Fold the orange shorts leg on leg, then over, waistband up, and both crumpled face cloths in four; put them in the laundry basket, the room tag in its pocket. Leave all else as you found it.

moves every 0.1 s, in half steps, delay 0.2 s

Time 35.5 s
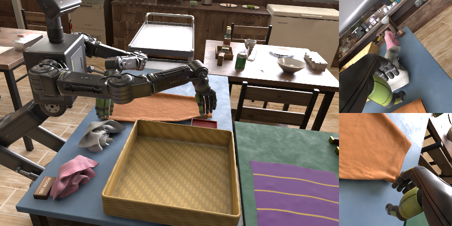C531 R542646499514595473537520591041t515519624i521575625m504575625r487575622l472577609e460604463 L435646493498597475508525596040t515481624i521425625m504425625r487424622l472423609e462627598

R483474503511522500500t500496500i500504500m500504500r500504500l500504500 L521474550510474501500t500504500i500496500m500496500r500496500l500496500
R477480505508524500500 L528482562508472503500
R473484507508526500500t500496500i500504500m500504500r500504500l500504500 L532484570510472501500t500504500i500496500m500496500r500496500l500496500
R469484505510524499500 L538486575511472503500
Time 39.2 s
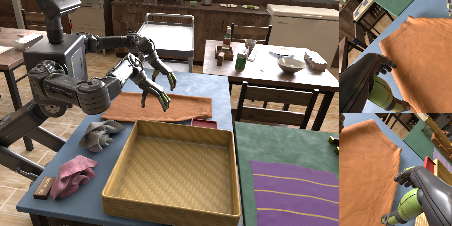C531 R489651508500600500600500495083t515498624i521596625m504596625r487596622l472597606e444601435 L497650560500600500403500526083t515502624i521404625m504404625r487404622l473404606e450617639

R497524500 L499522499
R497510500 L499508499
hold
hold
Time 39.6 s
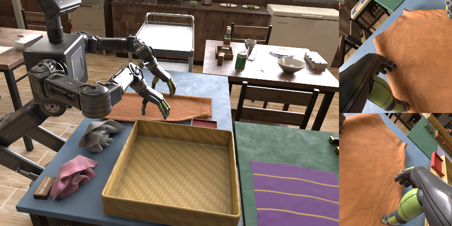C531 R489658508500600500600500495083t515498624i521596625m504596625r487596622l472597606e445603435 L497657559500600500403500526083t515502624i521404625m504404625r487404622l473404606e450620639

L499498501
hold
R500502500 L499502501
R500504500 L497506500
R497506500 L497508500
R497506500 L497506500
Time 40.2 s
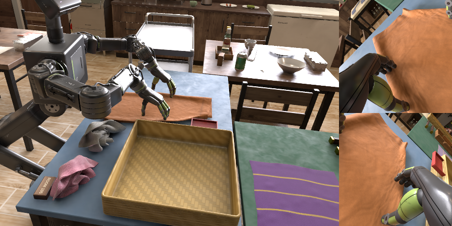C531 R489659508500600500600500495083t515498624i521596625m504596625r487596622l472597606e445604435 L497658559500600500403500526083t515502624i521404625m504404625r487404622l473404606e450620639

R497508500 L499506501
R499508501 L499508501
R499506501 L499508501
R500506500 L499508501r500500499
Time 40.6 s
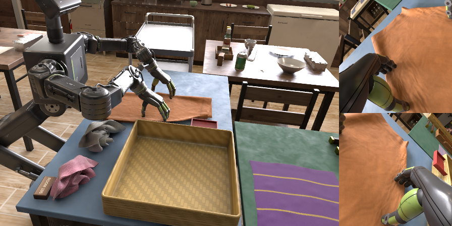C531 R489660508500600500600500495083t515498624i521596625m504596625r487596622l472597606e445605435 L497659559500600500403500526083t515502624i521404625m504404625r488404622l473404606e450621639

R500508500
Rm500499501 Lt501500500i500501500
L499508501r499500500
Lm501500501
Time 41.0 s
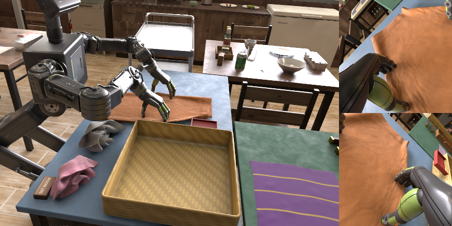C531 R489661508501600500600499495084t515497624i521596625m504596625r487596622l472597606e445605435 L497659559501600500403501526083t515502624i521404625m504404625r488403621l473404606e450621639

Lt501500500
Rt501502500i500499500r500495500l500496502 Lt501498500m501501500r499505501l500503501
Rt501513501i500494501m500497500r500494500l500495502 L499510501t501489501i500506501m500503500r500507501l500505502
Rt501524501i500488501m500494500l500495502 Lt501480501i500510501m500506500
Rt501529500i500485501m500492500r500497500 L499508501t501476500i499513501m500508500r500504500
Rt502529498i499485500m500491500r500497500l500497501 Lt501477499i499513500m500508500r500504500l499501500
Rt502522497i499488499m500491500r500494500l500494501 Lt501482498i500512500m500508500r500506500l499504500
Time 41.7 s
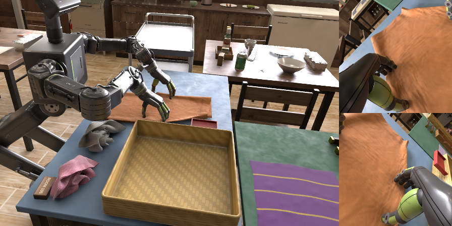C531 R489660508500600500600500495068t515507625i521589626m504592625r487590622l472592608e445605435 L497659559501600500403501526069t515492625i521409626m504408625r488410622l473410609e450621639

R499508499t501511497i500491498m500492499r500492500l500494501 Lt501491498i500510499m500507500r500507500l499504500
Rt500498499i500497499m500497499r500495500l500498500 Lt500501499i500505499m500503500r499503500
Rt499484502i500505500m500503500r500502500l500502500 L496508501t499513501i500498500m500498501r499498500l499494498
Rt499477502i500510500m500507501r500506500l501502500 Lt499519501i500494500m500495501r500495500l500494498
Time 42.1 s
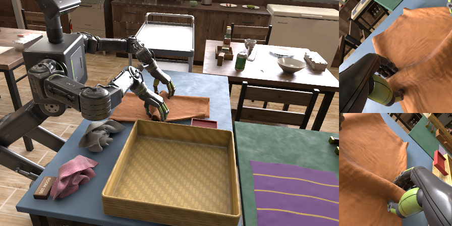C531 R489661508500600500600500495035t516530623i521577625m504582625r487583622l472586609e445605435 L497659559501600499403501526042t516474623i521418626m504417625r488417622l473417611e450621639

Rt499478501i500511500l500503499 Lt500518501i500494500m500495501r500495500l500493498
R499506499t499481500i500509500m500505501l500503499 Lt500515500i500494500m500495500r500495500l499494498
Rt500486499i500506500l500501500 Lt500510500
Rt500490499l501499501 Li500497500l499496499
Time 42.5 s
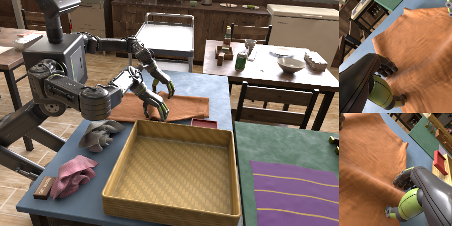C531 R489660508500600500600500495062t515510624i521587625m504587625r487588622l472589609e445605435 L497659559501600500403501526064t515492624i521414625m504413625r488413622l473414610e450621639

Rt500498500i500501500r500497500l500497501 Lt501501500r500503500l499500499
Rt501518501i500492501m500496500r500495500l500495500 Lt501482500i500507500m501504500r500506500l500502499
R500508500t502535498i500483500m500492499l500497500 Lt502465496i500516499m501509499l500503500
Rt503547491i500477498m500488498l500500499 L499508501t503455491i499523498m500512499
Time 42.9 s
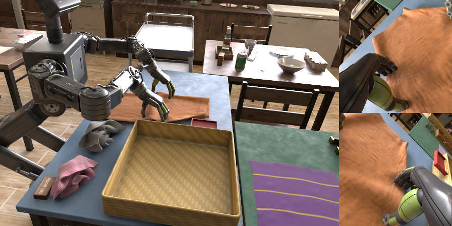C531 R489661508501600500600499495074t515501624i521590625m504589625r487587622l473587610e445605435 L497659559501600500403501526072t515498624i521411625m504411625r488412622l473413609e450621639

R499508499t503540488i499478496m501487498r500495500l499498498 Lt503464489i499523496m500514498r500508500l500507500
Rt502522492i499482496m500486498r500487500l499491498 Lt501483494i500519497m500514499r500513500l500513500
Rt500505499i499488498m500490500r500487500l499491499 L497508503t500498500i500512498r500512500l499511500
Rt499493504i500496500m500497501r500494500l499496499 Lt499508504i500504500m500502501r500505500l500505500
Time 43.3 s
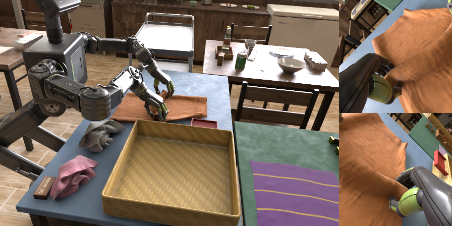C531 R489661508501600500600499495011t517546616i521569624m504575623r487581622l473580611e445605435 L497660559501600499403501526011t517454617i521431624m504426623r488421622l473419609e450622639

Rt498479507i500506502m500506502r500504500l500505500 Lt498521507i500493502m500493502r500496500l500495500
R496506499t498470506i500513501m500510501r500509500l500509500 Lt498528506i500487502m500488502r500491500l501491500
Rt499472504i500514501m500511501r500508499l500508500 Lt498526504i500485502m500488502r500491500l500492500
Rt499477502i500513501m500509501 Lt499521501i500486501m500490501r500493500
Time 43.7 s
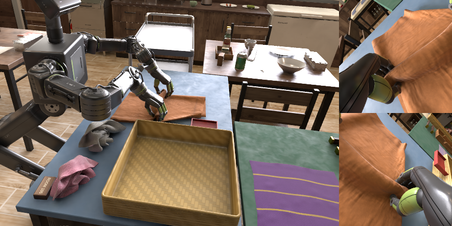C531 R489661508501600500600499496021t516534622i521568624m504572624r487575622l472577610e445605435 L497660559501600499403501526022t516467622i521432624m504429624r488426622l472423609e450622639

Rt500483501i500509501m500506501 Lt500514500i500489500m500493501r500498500
Rt500487500i500506500 Lt500510500
Rt500497500i500503500m500502500r500496500l500496500 Lt500501500i500497500m500498501r500505500l500503500
R497508500t501513499i500494500m500497500 Lt501482499i500508500m500503500r500506500l500505500
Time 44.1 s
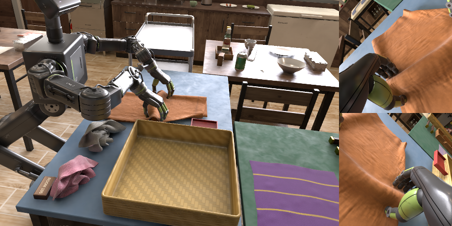C531 R489660508500600500600500495054t515513624i521582626m504582625r487581621l472583610e445605435 L497659559501600499403501526058t515491624i521418625m504418625r488418622l472418609e450621639

Rt502529495i500486499m500493499 L499508501t503465494i500517498m500508499
Rt503542488i500478496m500489498 Lt504455487i499524496m500511498
Rt504537486i500478495m500488497r500497500l500497500 Lt504464487i499522495m500512498r500505500l500504500
Rt502518494i499485497m500491499r500493500l500493500 Lt501485495i499515497m500509499r500508500l500508500
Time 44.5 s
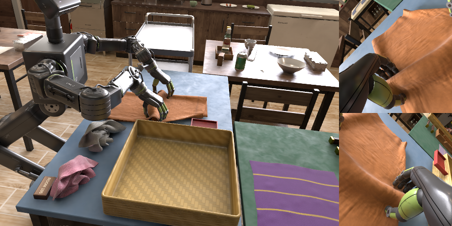C531 R489661508500600500600500495033t516529622i521576625m504577625r487577621l472579610e445605435 L497659559501600500403501526029t516470622i521427625m504424624r488424622l472422609e450622639

Rt500500502i499493499r500491500l501492500 L496506504t500500502i500509499m500505500r500509500l500509500
R496506499t499494504i499496500m500497501r500492500l501493500 L496508504t499506504i500506500m500503501r500508500l500507500
Rt499492504i500497500r500494500l500494500 Lt499507504i500504500r500506500l500505500
Rt499492504i500498501m500499501 Lt499507503r500505500l500504500
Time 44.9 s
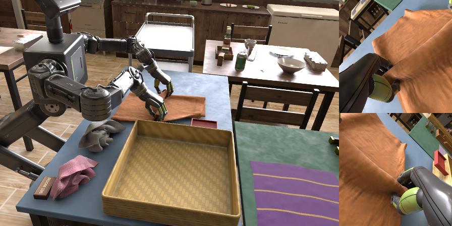C531 R489661508501600500600499495007t517546618i521567624m504569624r487569621l472572610e445605435 L497660559501600499403501526007t517455619i521435624m504433623r488432622l472431610e450622639

R496508499t499493503i500499501 Lt499505502i500502500m500500501
Rt499492503i500501501m500501501r500501500l500501500 Lt499507501i500499500m500498501r500499500l500499500
Rt499487502i500505500m500503500r500505500l500505500 Lt499512502i500495501m500495501r500493500l500493500
Rt499484502i500507501m500505501r500508500l500508500 Lt499514502i500492501m500494501r500490500l500490500
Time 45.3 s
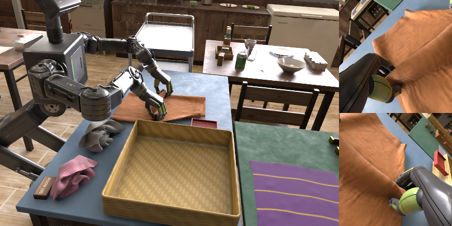C531 R489661508501600500600499495014t516538622i521565625m504568625r487565621l472567610e445605435 L497660559501600499403501526013t516463622i521436624m504434624r488437622l472435610e450622639

R496508499t499485502 Lt500513502i500492501m500494501r500491500
Rt500486502i500506501m500504501 Lt500511501i500492501m500494501r500494500
Rt500488501i500505500 Lt500508501i500493501
Ri500505500 Lt500507500i500494501m499496501r499500500
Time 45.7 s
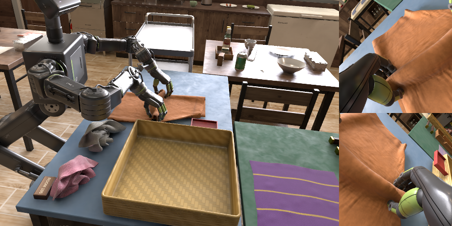C531 R489660508501600500600499495030t515526624i521570625m504572625r487573621l472574610e445605435 L497659559501600499403501526031t515476624i521431625m504429625r488427622l472426610e450622640

Rt500497500i500502500r500496500l500496500 L499508501t500501501i500497501m499498501r500505500l500503500
R499508499t501511499i500495500m500498500r500494500l500494500 Lt501487498i500505499m500502500r500506500l500505500
Rt502525494i500487498m500494498 Lt503472493i500512497m500506499r500505500
Rt504537487i499480495m500490497 Lt504461485i499519494m500510497
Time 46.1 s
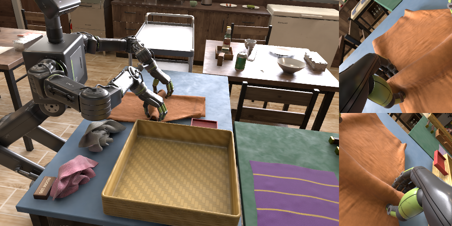C531 R489661508500600500600500495037t515521624i521573625m504573625r487571621l472573610e445605435 L496659559501600499403501526038t514480625i521428625m504427625r487429622l472427610e450621639

Rt504533486i499481494m500490497r500498500l501498500 Lt504469487i499518495m500509498r500503500l500503500
Rt502518492i499486496m500493499r500496500l501497500 Lt502484493m500507499r500504500l500504500
Rt501510497i500490498m500495500l500496500 L497508503t501491497i500511498m500505500l500504500
R496506499t500504499i500492499m500497500r500496500l500496500 Lt501495499i500508499r500504500l501504500
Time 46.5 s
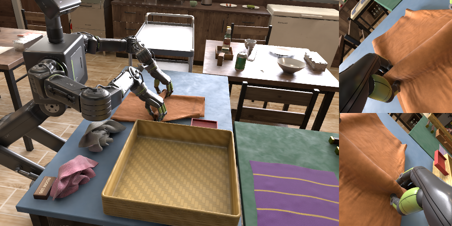C531 R489661508501600500600499495005t517545619i521563624m504565623r487567621l472568610e445605435 L497660559501600499403501526005t516455619i521437623m504434623r488434622l472431610e450622639

R496508499t500502500i500493499r500496500l500496500 Lt500498500i500507499r500504500l501504500
Rt499499501i499495499m500497500 Lt500500501i500505499m500503500r500504500
Rt500501500 Lt500497499i500506499l500502500
Rt501510496i499490497m501495499r500498500l500499500 Lt501487495i499510497m500505499
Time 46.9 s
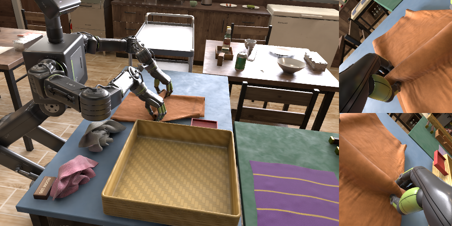C531 R489661508501600500600499495006t517542621i521563625m504565624r487562622l472563610e445605435 L497660559501600499403501526007t516458621i521438624m504435624r487438622l473436610e450622639

Rt502518492i500486496m501493498 Lt502479490i499514495m501507498l500501500
Rt503525487i499482494m501491497 Lt503474486i499518493m501509497r500502500
Rt503526486i499481493m500491497l500499500 L496508504t504474486i499519493m501509497l500501500
Rt503526485i499480492m500490496r500498500l500498500 Lt504474486m500509497l500501500
Rt503526485m500489496 Li500520493m500510497r500502499l500502500
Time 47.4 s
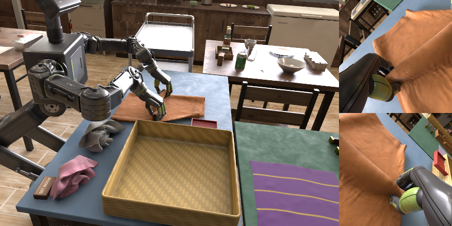C531 R489661508501600500600499495004t516543621i521562625m504563625r487560622l472561610e445605435 L497659559501600499403501526004t516457621i520439624m504437624r487440622l473439610e450622639

Rt503527485r501497500 L497510503t504473485m500510496r500503499
Ri499479492l500499500 Li500521492m501511496l500502500
Lt504472484r500503500
Rm501489496r500498499
Rl500499500 Li498521492m500511496l500501500
R496508499i499478492 L496508501r500503499
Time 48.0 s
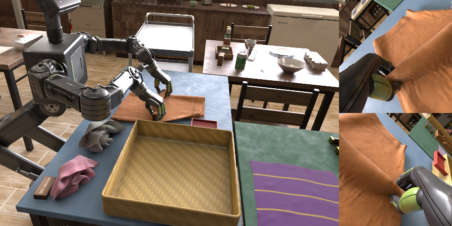C531 R489661508501600500600499495004t517544621i521562625m504563625r488558622l472559610e445605435 L497659559501600499403502526003t517457621i522439625m505438625r487442622l473441610e450622639

Lt504471484
Rt503528484i499478491 Li500522491l500501500
Ri499478491m501488495r500498500l500499500 L496510504m500511495
Lt504470483r501503499
hold
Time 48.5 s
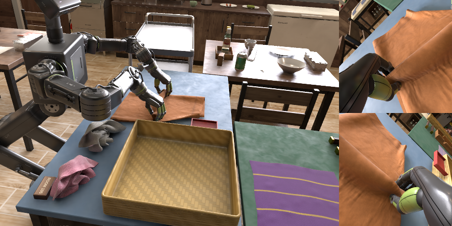C531 R489661508501600500600499495004t517543621i521562625m504562625r487558622l472558610e445605435 L497659559501600499403501526003t517457622i522440625m504439625r487442622l472442610e450622639

Ll500501500
Rr500498499
Lm501511496
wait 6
R496504499 L496504501
R496496499 L496496501
R496480499 L497480503
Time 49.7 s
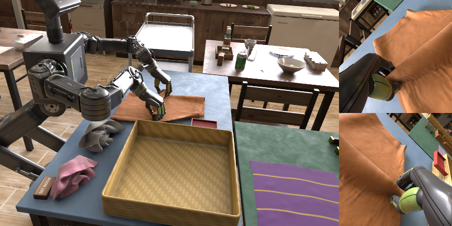C531 R489660508501600500600499495004t517543621i521562625m504562625r487558622l472558610e445605435 L497659559501600499403501526002t517457622i523439625m504440625r488443622l472444610e450621639

R496462499 L499464501
R497448500 L499448501501498501500i497523491
R499442499 L499442501r500503500
R499438499 L500440500t502469483l500501500
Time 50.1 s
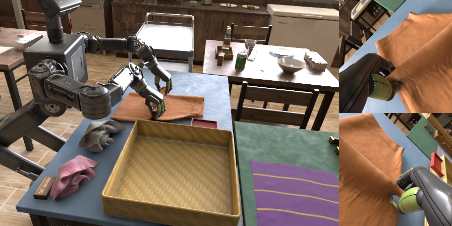C531 R489654508500600500600500495003t517544621i520562625m505562625r487557622l472558610e445602435 L497653559500600500403500525002t518457622i524440625m504440625r488443622l472444610e451618639

R499438499e494466500 L500440497m501511495r500503499
R500440500500500503500 L500440500t501468482r500503499
R500440500 L500438500m500512495r500503499l500501500
R499440501 L500438500t501468482m500512495
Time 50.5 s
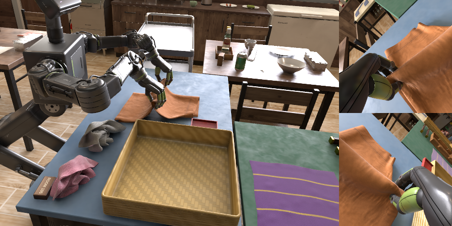C531 R489641508499600500600501495003t517544621i520562625m505562625r487557622l472558610e444595435 L497640559499600500403499525002t520457622i528441626m505440625r487444622l472444610e452612637

R500440500e500486503 L500440500501500501500e504464490
R500440500e496472504 L500442500500500500500e503464492
R500440500500500497500e493466504 L500440500
R499440501500498494500e493472504 L500440500499500496500
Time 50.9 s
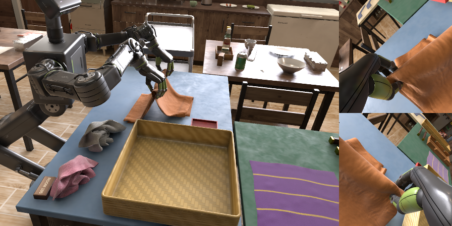C531 R489629508499600500600501495004t517544621i520562625m505562625r487557622l472558610e443590436 L497628559499600501403499525001t520457622i528441626m504441625r487445622l472445610e453605635

R497440500500500494500e493474504 L500438500499500493500t501467481
R499440499500500494500 L500442500497500494500
R501440499499500493500 L500440500497500494500
R503440500499500493500 L503440500500500494500
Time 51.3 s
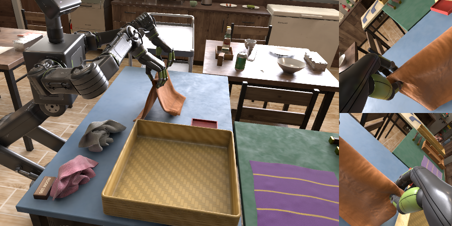C531 R490617508503600500600497496003t517544621i520562625m505562625r487557622l472558610e441584437 L498615559503600499403503525001t520457622i528441626m504441625r487445622l472445610e453599634

R501440501 L503440500500500494500
R501440501500500494500 L503440500497500494500
R501442499500500494500 L503440500497500494500
R501442499500500494500 L503440500499500493500
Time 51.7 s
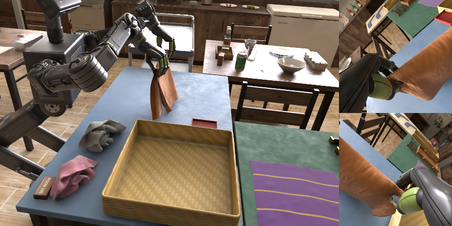C531 R491604508507600500600493496003t517544621i520562625m505562625r487557622l472558610e441579439 L499603559507600499403507525001t520457622i528441626m504441625r487445622l472445610e453593631

R503440500499500493500 L501442499499500493500
R503446500e493474510 L501446499i491522490r500503499
R501452501500500494500 L503454500499500496500
R500466500 L501466501
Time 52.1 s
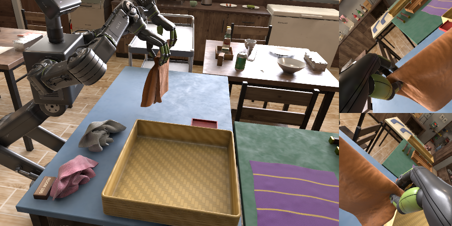C531 R492592507511599499599489496003t517544621i520562626m505562625r487557622l472558610e439574441 L500591558510599498404511525001t520457622i529441626m504441626r487445622l472445610e453587629

R500480500 L499478501i489520491
R499490501
Li492523490
L499498501i498526489l500501500
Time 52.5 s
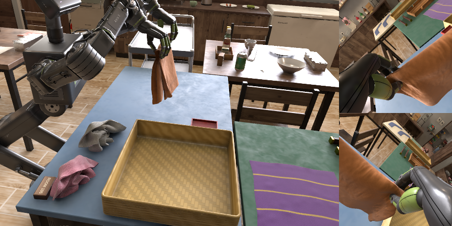C531 R492588508512599499599488496003t517544621i520562626m505562625r487557622l472558610e439572442 L500586558512599497404512525001t517456622i522438626m504441625r487446622l472445610e453584627

Lt503469482m501511495
hold
hold
hold
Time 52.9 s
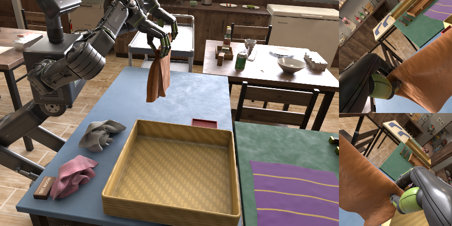C531 R492588508512599499599488496003t517544621i520562626m505562625r487557622l472558610e439572442 L501586558512599497404512525000t518455622i516438626m504442625r487447622l472446610e453584627

hold
hold
hold
hold
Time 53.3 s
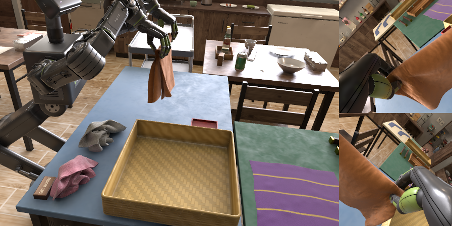C531 R492588508512599499599488496003t517544621i520562626m505562625r487557622l472558610e439572442 L501586558512599497404512525000t518455622i516438626m504442625r487447622l472446610e453584627

hold
hold
hold
hold
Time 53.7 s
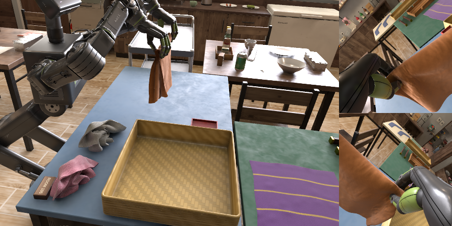C531 R492588508512599499599488496003t517544621i520562626m505562625r487557622l472558610e439572442 L501586558512599497404512525000t518455622i516438626m504442625r487447622l472446610e453584627

hold
hold
hold
hold
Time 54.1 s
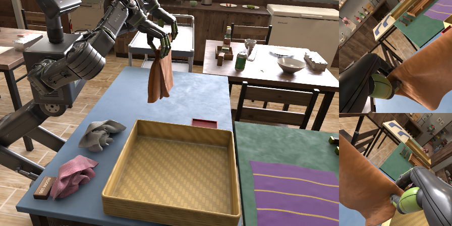C531 R492588508512599499599488496003t517544621i520562626m505562625r487557622l472558610e439572442 L501586558512599497404512525000t518455622i516438626m504442625r487447622l472446610e453584627

hold
hold
hold
hold
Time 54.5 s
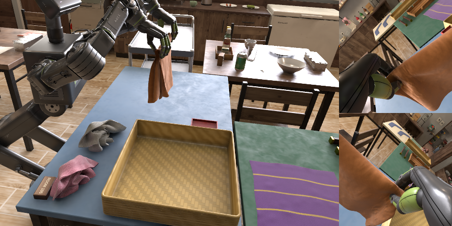C531 R492588508512599499599488496003t517544621i520562626m505562625r487557622l472558610e439572442 L501586558512599497404512525000t518455622i516438626m504442625r487447622l472446610e453584627

hold
hold
hold
hold
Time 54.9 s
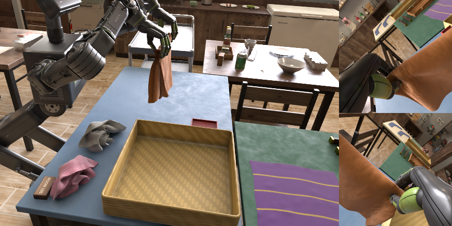C531 R492588508512599499599488496003t517544621i520562626m505562625r487557622l472558610e439572442 L501586558512599497404512525000t518455622i516438626m504442625r487447622l472446610e453584627

hold
hold
hold
hold
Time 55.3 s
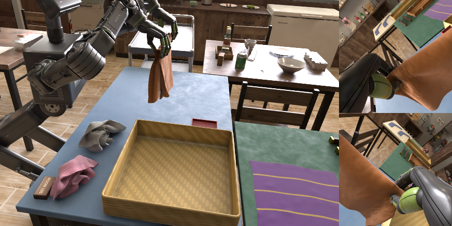C531 R492588508512599499599488496003t517544621i520562626m505562625r487557622l472558610e439572442 L501586558512599497404512525000t518455622i516438626m504442625r487447622l472446610e453584627

hold
hold
hold
hold
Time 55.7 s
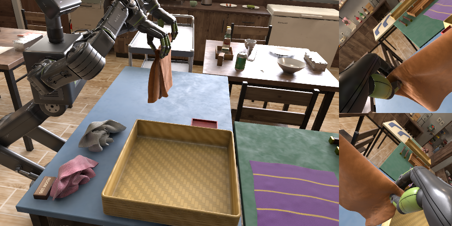C531 R492588508512599499599488496003t517544621i520562626m505562625r487557622l472558610e439572442 L501586558512599497404512525000t518455622i516438626m504442625r487447622l472446610e453584627

hold
hold
hold
hold
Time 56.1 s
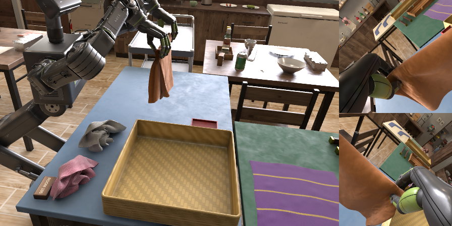C531 R492588508512599499599488496003t517544621i520562626m505562625r487557622l472558610e439572442 L501586558512599497404512525000t518455622i516438626m504442625r487447622l472446610e453584627

hold
hold
hold
hold
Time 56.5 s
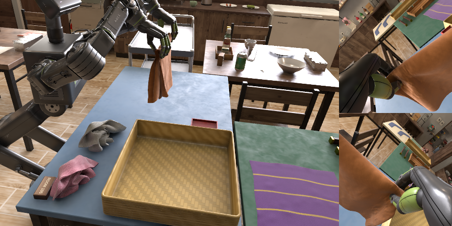C531 R492588508512599499599488496003t517544621i520562626m505562625r487557622l472558610e439572442 L501586558512599497404512525000t518455622i516438626m504442625r487447622l472446610e453584627

hold
hold
hold
hold
R503496500500500497500 L503496500500500497500
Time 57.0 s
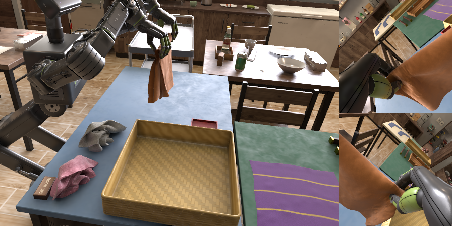C531 R492588508512599499599488496003t517544621i520562626m505562625r487557622l472558610e439572442 L501586558512599497404512525000t518455622i516438626m504442625r487447622l472446610e453584627

R510496499 L508496500
R523496497499498496500 L520496500499498496500
R534494497500498494500 L530494499499498493500e500498497
R542494495500498492500 L537494497499498493500
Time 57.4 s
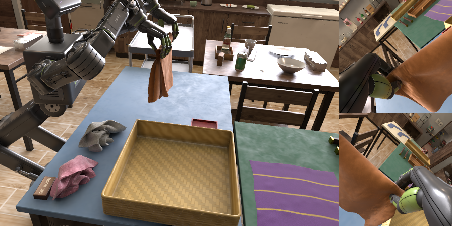C531 R494587507514599499599486496003t517544621i520562626m505562625r487557622l472558610e440573442 L502586558513599497404514525000t518455622i516438626m504442625r487447622l472446610e453584627

R547492496499498490500 L541492496497496491500
R550492496500496489500i499477490 L544494496499496490500
R550492496501496490500 L545492498499496490500
R548492495501498490500 L544492496499496490500
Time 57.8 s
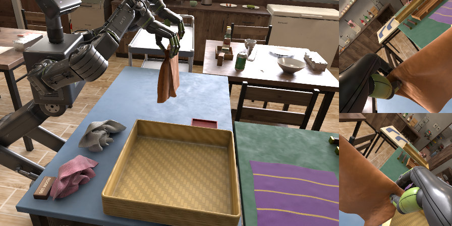C531 R504586507520598499598480498003t517544621i520563626m505562625r487557622l472558610e442575444 L511585557519598496404519522000t518455622i516438626m504442625r487447622l472446610e454584625

R550492496500498489500e508504509 L542492498497498489500
R551492495500498489500i504477491r500499500e508504509 L542492498497498489500
R550492496500496489500e510504510 L544492499499496490500
R550492496499496490500e511506511 L544492496499496490500
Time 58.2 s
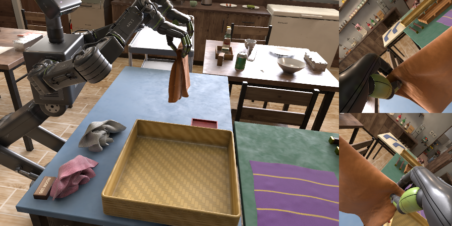C531 R516586506526596500596474500003t516544621i516562625m504561625r487557622l472558610e444576445 L522584556526597495406526520000t518455622i516438626m504442625r487447622l472446610e456585621

R548492495500498489500 L544492496499498490500
R550492496501498490500 L544492496497496489500
R550492496501496490500 L544494496497496489500
R548492498500496489500 L544494496499498490500
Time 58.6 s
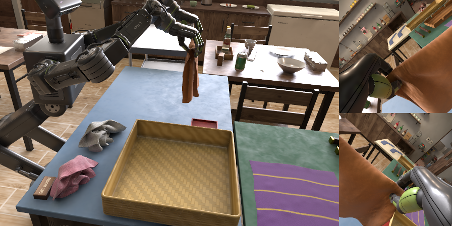C531 R528585505533594501594467502002t517545621i518562625m505561625r487556622l472558610e446578448 L532583556532595495407532518000t518455622i516438626m504442625r487447622l472446610e457585617

R548492498500498489500 L544494496499498490500
R550492496500498489500 L544492496497496489500
R550490496500498489500 L544492496497496489500
R548492495501496490500 L542492498499496490500
